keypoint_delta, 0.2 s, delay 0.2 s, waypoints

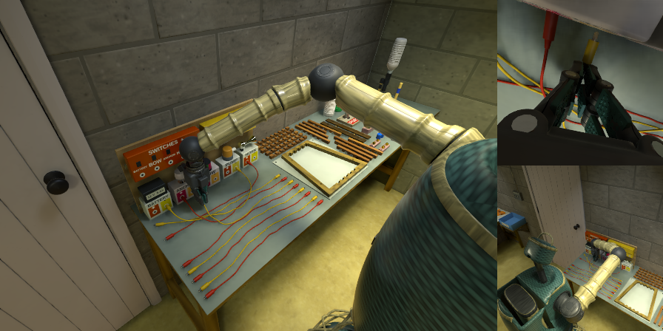R -181 719 687, 2 100 -2, 74 0 67, 5. Camera 762, 0 63 78, 100 -1 0

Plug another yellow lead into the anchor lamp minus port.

R495501505503500507495500500
